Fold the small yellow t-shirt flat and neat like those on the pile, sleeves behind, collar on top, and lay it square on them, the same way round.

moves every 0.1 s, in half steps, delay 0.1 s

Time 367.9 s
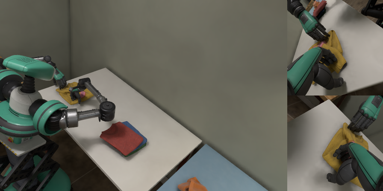C538 R426790575514598489424518563053t515513624i521581625m504581625r488581621l472583609e489736499 L383791610507600503422504562052t515486624i521419625m504420625r488419622l473417609e287750590

R496480504498510498500m500499500
R494480504498512498500i500499500
R494482504498512498500
R494486504498512498500
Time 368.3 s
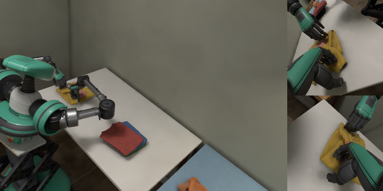C538 R425786575514598486430520568052t515513624i521580625m504580625r488581621l472583609e488734501 L383791610507600503422504562052t515486624i521419625m504420625r488419622l473417609e287750590

R494488506498516498500
R490492506496518496500
R488492508496520496500
R486494512496522496500
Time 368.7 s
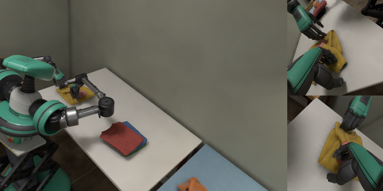C538 R423784577514597482439523576052t515513624i521580625m504580625r488581621l472583609e487731503 L383791610507600503422504562052t515486624i521419625m504420625r488419622l473417609e287750590

R484494514496524498500
R484494514496524498500e482480524
R484494514494522496500
R484496514494522496500
